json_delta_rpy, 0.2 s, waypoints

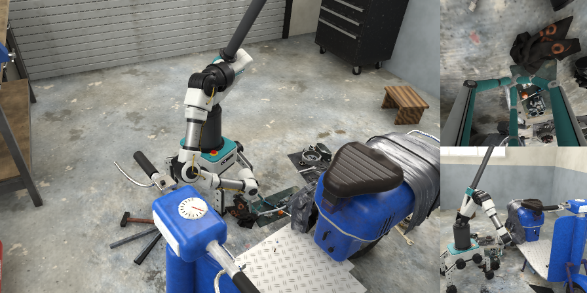R 408 -64 160, 10 25 -96, -38 90 19, 14, tips 0 -13 199, 12 7 199, -11 6 199. Base. Camera 1129 -1244 1680, -50 61 -62, 77 64 0

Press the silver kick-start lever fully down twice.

{"arm": {"position": {"x": -5.9, "y": 5.6, "z": -21.8}, "rotation": {"roll": 2.1, "pitch": -0.8, "yaw": 0.0}, "thumb": {"thumb_x": 0.0, "thumb_y": 0.4, "thumb_z": 0.0}, "index": {"index_x": -0.3, "index_y": -0.2, "index_z": -0.1}, "middle": {"middle_x": -0.1, "middle_y": 0.0, "middle_z": 0.0}}, "base": {"forward": -0.1, "left": 0.0, "turn_left": 0.0}}
